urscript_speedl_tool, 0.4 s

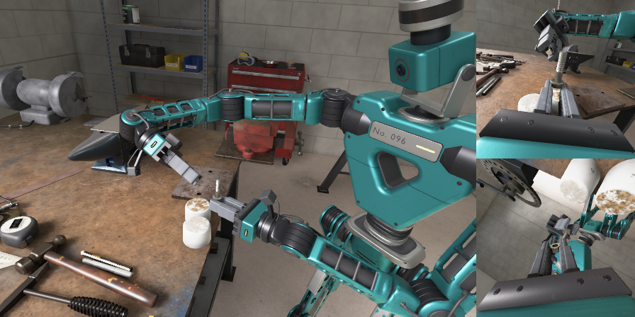R -84 355 568, 79 41 -46, 12 63 77, 20. L -25 418 558, -85 -3 52, 52 3 85, 17. Camera 518, 3 46 89, 100 -6 0

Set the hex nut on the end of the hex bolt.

speedl(in_tool([-0.042, 0.015, 0.003, 0.50, -0.06, 0.49]), a=5) # right
rq_move(255) # right
speedl(in_tool([0.000, 0.000, 0.000, 0.00, 0.00, 0.00]), a=5) # left
rq_move(255) # left
